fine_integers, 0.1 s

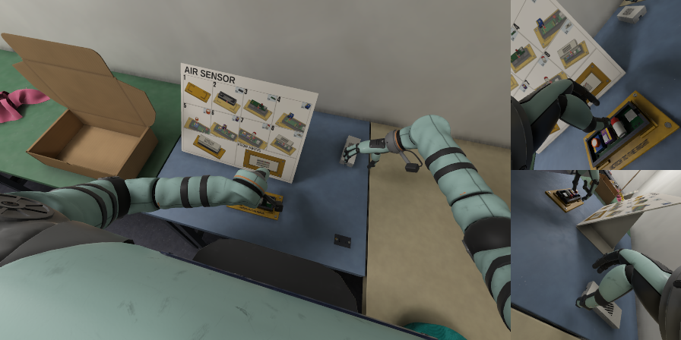R 522 -193 76, 0 0 -100, 12 99 0, 59, tips 13 4 105, 20 76 106, 5 76 105. L 356 83 60, -1 0 -100, -100 0 1, 17, tips 14 -19 105, 13 -61 105, 5 -37 62. Base. Head 16 59. Camera 63 18 682, 48 14 -86, 28 -96 0
52151,-19258,7642,1871,31353,-10,5930,1274,364,10497,1984,7550,10563,526,7558,10530,35626,8287,6042,22186,-22167,-72,1709,1354,-1940,10474,1316,-6132,10519,550,-3687,6202,0,0,0,2792,10326

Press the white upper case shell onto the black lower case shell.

52027,-19290,7672,1871,31344,6,5933,1289,330,10495,1980,7571,10561,521,7579,10531,35490,8301,7113,22215,-22192,-40,1894,1331,-1768,10463,1318,-6137,10517,550,-3630,6167,-14,9,1,2776,10325
